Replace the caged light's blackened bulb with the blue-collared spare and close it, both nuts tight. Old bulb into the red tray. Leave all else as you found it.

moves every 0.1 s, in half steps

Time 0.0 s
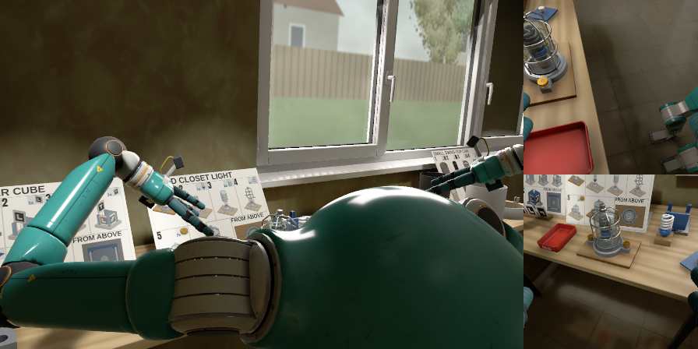C511 R604550480424549543552506585126t500425646i512574647m488574647e664591433 L469565458575562525529503404126t500575645i512426647m488426647e413572385

hold
R500496500 L500494500
R501482498e494490515 L500480500e505488503
R501466498502500501500e491478522 L501464498502500501500e510474503
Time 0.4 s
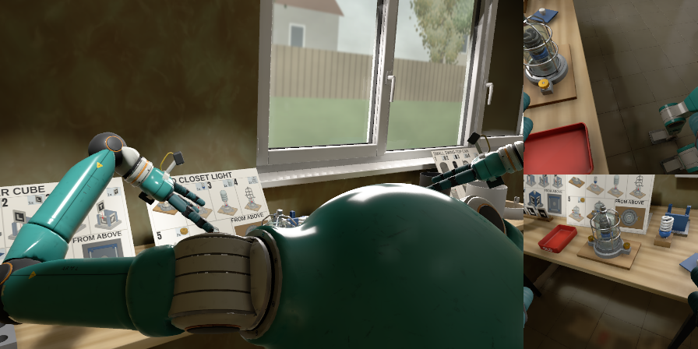C511 R604547480424549543552506585126t500425646i512574647m488574647e664590435 L469562458575562525529504404126t500575645i512426647m488426647e414571386

R501454498e493466523 L501450498e510458503
R501446498e496456525 L501442498502500501500e511452505
R501444498502500501500e496454521 L501442498e511448501
R501454498e495460513 L501452498e511448497
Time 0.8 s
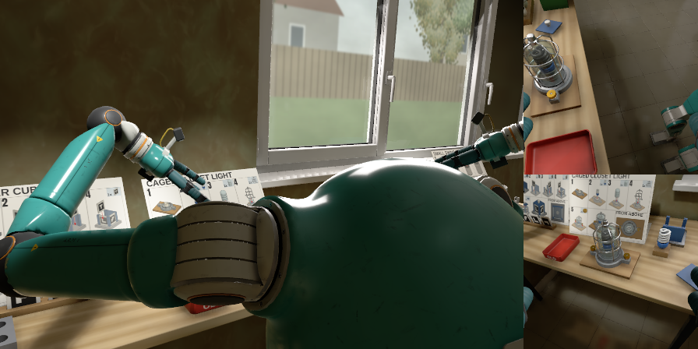C511 R604536480424548544552505585126t500425646i512574647m488574647e663581440 L470551458574562526529505404126t500575645i512426647m488426647e416561386

R501460498e495466509 L502460501e512452495
R500460500e495462509 L502458501e514452494
R500460500500500500500e494462508 L500458500e515450492
R500460500e494462508 L501460498e517450489
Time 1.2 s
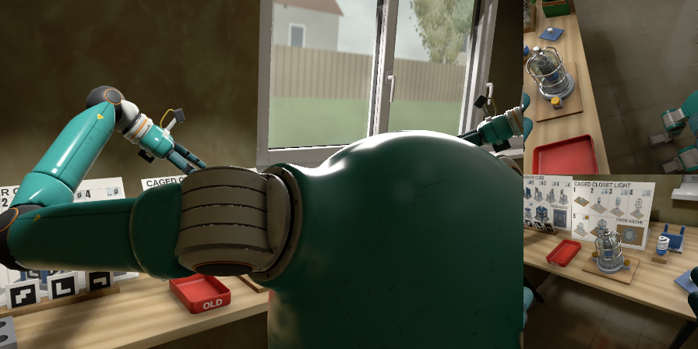C511 R604526480424548544552505585126t500425646i512574647m488574647e662572442 L470540458574562526529505404126t500575645i512426647m488426647e419550385

R500464500e495464506 L500466500e520450488
R498472504498500499500e494470504 L499478502e524456488
R497488505496500498500e492480503 L496496503496500500500e522472489
R495502504496500498500e492494503 L498510504
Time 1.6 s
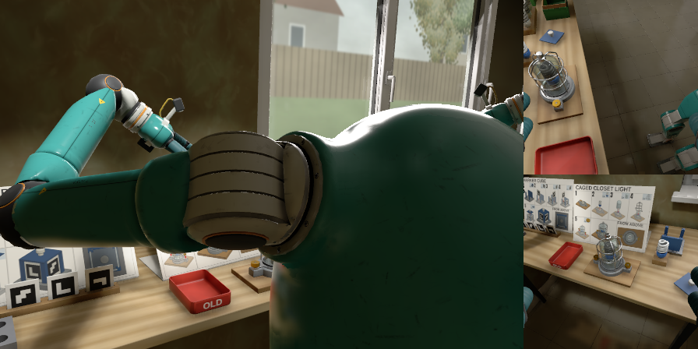C511 R604521480424548543552506585126t500425646i512574647m488574647e660566443 L470536458574562525529505404126t500575645i512426647m488426647e423541382

L498512504
hold
hold
hold
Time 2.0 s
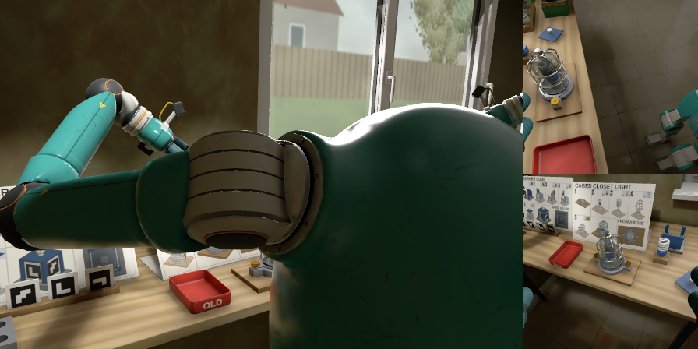C511 R604522480424549543552506585126t500425646i512574647m488574647e659566443 L469538459574562525529503404126t500575645i512426647m488426647e424541382

B501499500
B503496500
B506491500
B509485499
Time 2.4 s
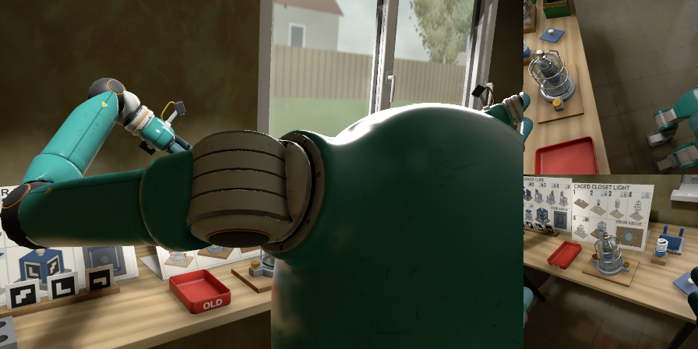C511 R605522483424549543552506585126t500425646i512574647m488574647e660566445 L470537461574562525529504404126t500575645i512426647m488426647e425541384

B512480499
B514476499
R501500503 B517472499
B519469498
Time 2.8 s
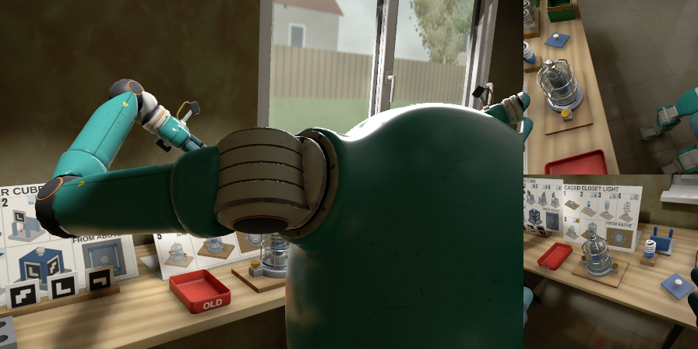C511 R610522492424549543553506585126t500425646i512574647m488574647e666566456 L475537471574562524529504404126t500575645i512426647m488426647e430541395

B521466498
B522465499
B523464499
B523463498
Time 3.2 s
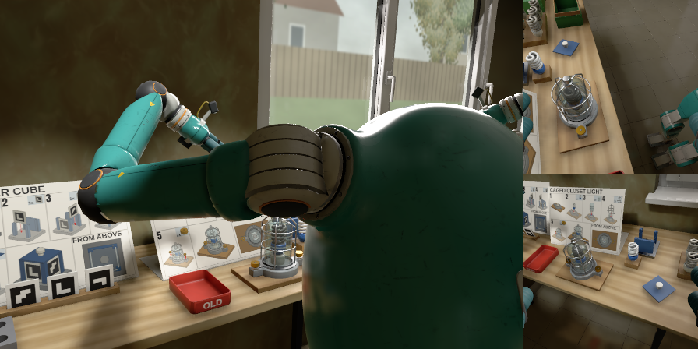C511 R619522511425549544553506585126t500425646i512574647m488574647e674566471 L485537490575562524528504404126t500575645i512426647m488426647e437541412

B522463498
B521465499
B521467499
B519470498
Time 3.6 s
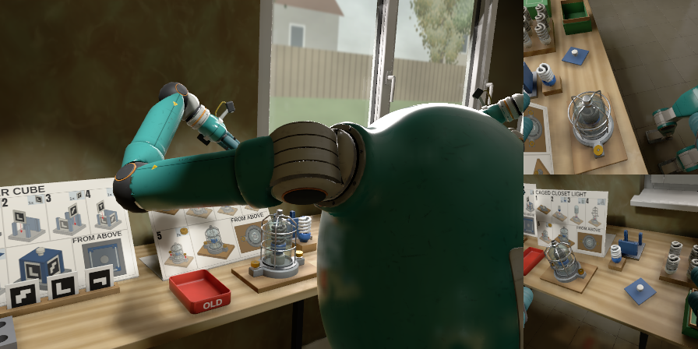C511 R628522527425549544553506584126t500425646i512574647m488574647e682566487 L493537506575562524528503404126t500575645i512426647m488426647e445541429

B517473498
B514476499
B512481500
B509486500
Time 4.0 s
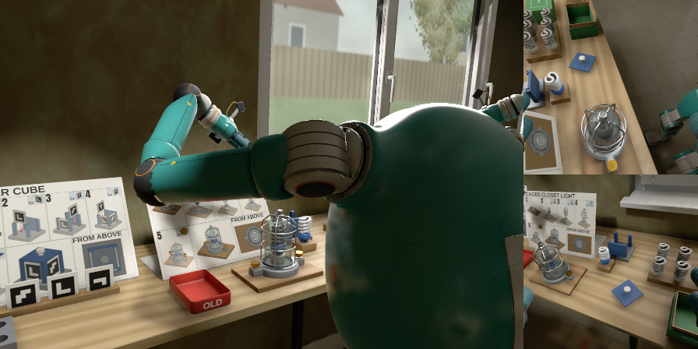C511 R633522537425549544553506584126t500425646i512574647m488574647e687566498 L498537517575562523527503404126t500575645i512426647m488426647e451541440

B506491499
hold
hold
hold
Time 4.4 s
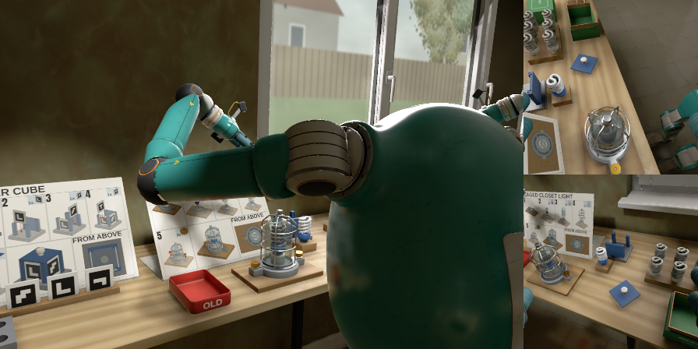C511 R634522538425549544554506584126t500425646i512574647m488574647e689566500 L499537518575562523527503404126t500575645i512426647m488426647e452541443

hold
hold
hold
hold
hold
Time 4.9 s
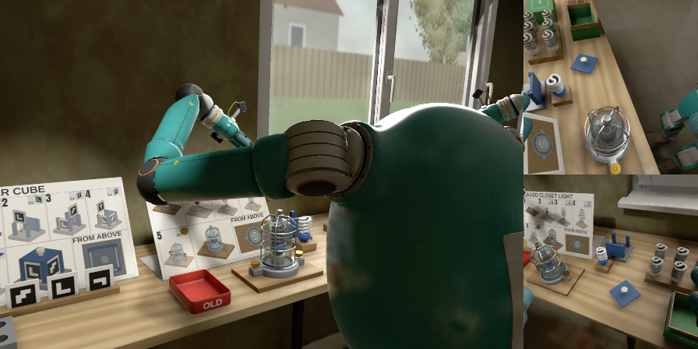C511 R634522538425549544554506584126t500425646i512574647m488574647e689566500 L499537519575562523527503404126t500575645i512426647m488426647e452541443

R488506501500498500500t500507500i500493500m500493500e507500486 L499506497500496500500t500492500i500508500m500508500
R477514502501494498500t500512500i500488500m500488500e514502473 L498516495500492500500t500488500i500512500m500512500
R454526501501488498500t500511500i500489500m500489500e518500464 L495528488501486498500t500489500i500512500m500512500
R434538502501482498500t500509499i500490499m500490499e506506479 L490540484502478496500t500491500i500511500m500511500
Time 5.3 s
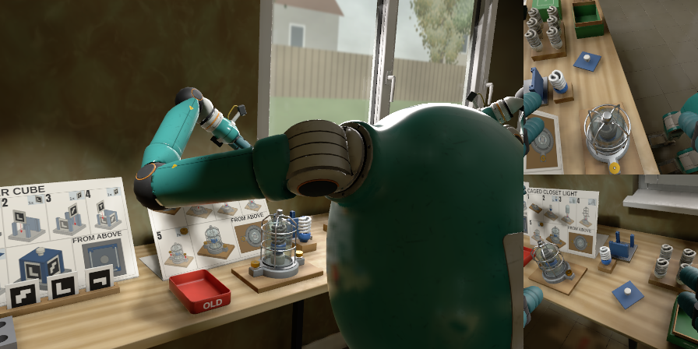C511 R628525538423549541550506587110t500435646i512563647m488563647e691566495 L498541517573562528533504406111t500565646i512437647m488437647e451544439

R417550505502478496500t500507500i500489500m500489500e487518503 L489554478500472496500t500493500i500511500m500511500
R408554505502476496500t500506500i500489500m500489500 L489560477500468496500t500494500i500511500m500511500
R403558504501474498500t500506500i500488500m500488500 L489564477500466496500t500494500i500511500m500511500
R402558504501474498500t500506500i500489500m500489500 L489566474500464496500t500494500i500511500m500511500
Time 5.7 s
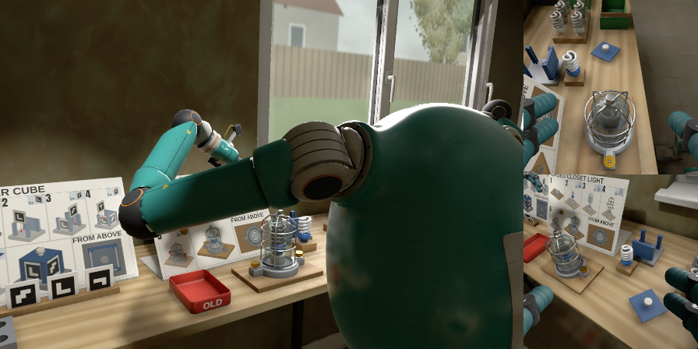C511 R609536539418551527533504594091t500443646i512551647m488551647e687570498 L496553513567560544554502416091t500557646i512449647m488449647e449553423

R401558505502474496500t500507500i500496500m500496500 L489566474502464496500t500493500i500504500m500504500
R401556505503474495500t500508500i500495500m500495500 L488564476502466496500t500492500i500504500m500504500
R401558505502476496500t500509500 L490556479500470496500t500491500i500503500m500503500
R403558504502476496500t500501500i500496500m500496500 L493546483499476497500t500499500i500504500m500504500
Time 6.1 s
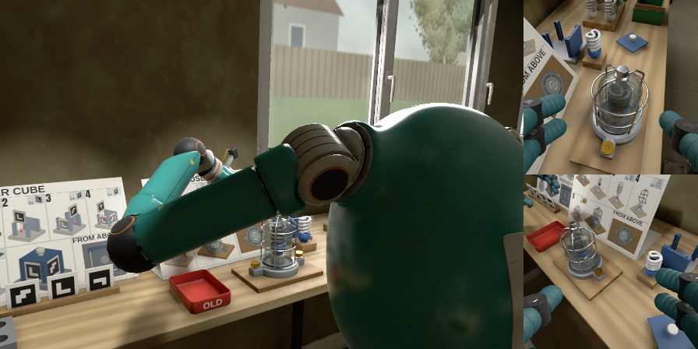C511 R587549540416553511515502599075t500452646i512544647m488544647e679573506 L494567508555558560573501432076t500548646i512455647m488455647e451561406

R403558504502474496500t500516498i500484498m500484498 L496532487501484498500t500484498i500516498m500516498
R401558505502474496500t500502500i500499500m500499500 L497520492501490498500t500498500i500501500m500501500
R401558505502476496500i500499500m500499500 Li500501500m500501500
R403556504502476496500t500496501i500508501m500508501 Lt500504500i500493500m500493500
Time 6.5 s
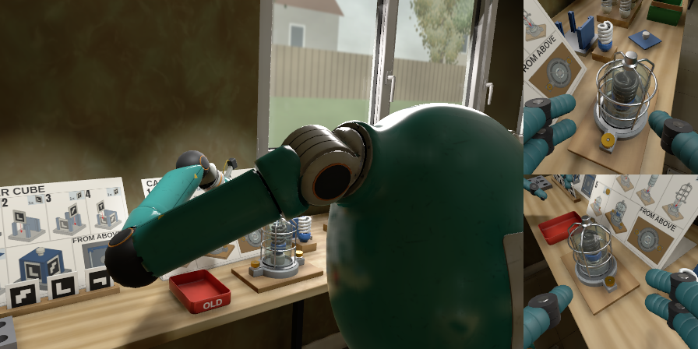C511 R566561540417556495495501600063t500458646i512538647m488538647e667576517 L493571506551557565579500438063t500542646i512462647m488462647e452563400

R411552504502476496500t500498500 L500500500i500496500m500496500
R422546503502480496500i500503500m500503500e430516527
R446532504503488499500
R468518501503492499500
